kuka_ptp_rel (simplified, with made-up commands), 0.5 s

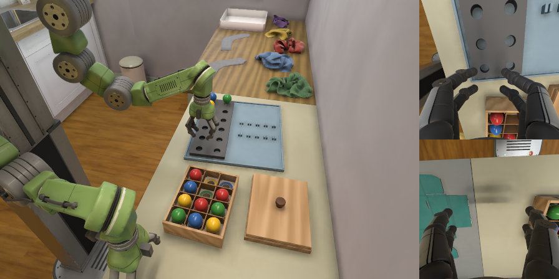R joints 14 -19 68 65 117 151 13, 459 -293 147, 0 0 -100, 0 100 0, 126, tips 18 -74 147, 18 74 147, -18 74 147, -18 -74 147. L joints 8 -11 49 75 118 151 -74, 472 253 111, -1 -1 -100, 100 -6 0, 42, tips 19 29 147, 18 -29 147, -18 -29 147, -18 29 146. Torso joints 804. Base. Camera 679 -494 784, -17 72 -67, 97 23 0

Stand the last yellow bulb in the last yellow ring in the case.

L: PTP_REL {A1 15.87, A2 3.72, A3 0.09, A4 -5.60, A5 3.33, A6 -4.20, A7 -12.48}
